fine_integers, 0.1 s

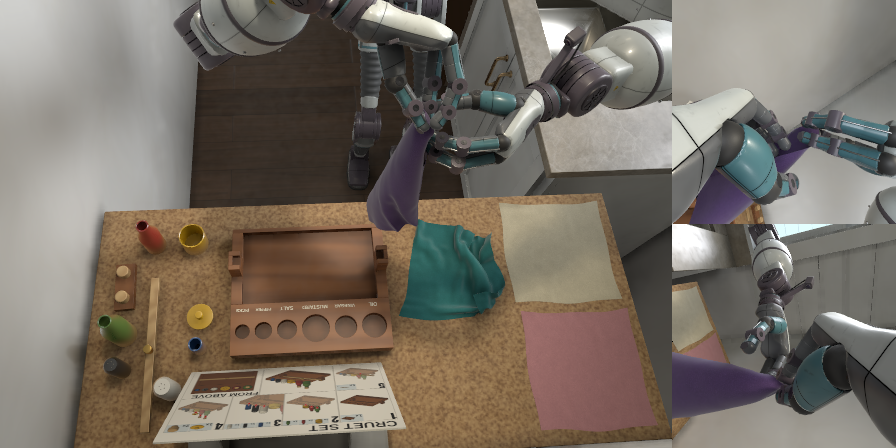R 781 -140 604, 68 25 -68, -25 96 11, 0, tips 17 46 153, 30 59 153, 6 62 154. L 758 -118 553, -14 -99 -5, -99 14 -1, 36, tips 22 -30 153, 30 -86 154, 6 -87 155. Base. Camera 1215 -303 1214, -40 4 -91, 3 100 3
78063,-14024,60368,-2381,23269,2538,0,1717,4633,15323,2953,5851,15337,578,6242,15400,75792,-11778,55307,11353,-13143,10894,3588,2153,-2994,15293,3002,-8574,15432,562,-8670,15498,0,0,0

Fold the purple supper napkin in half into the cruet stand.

78050,-13961,60287,-2387,23272,2531,0,2226,5982,14954,2907,5297,15121,602,5983,15286,75148,-12144,54807,11367,-13134,10910,3626,2166,-2984,15284,3005,-8567,15434,563,-8687,15504,13,0,-1
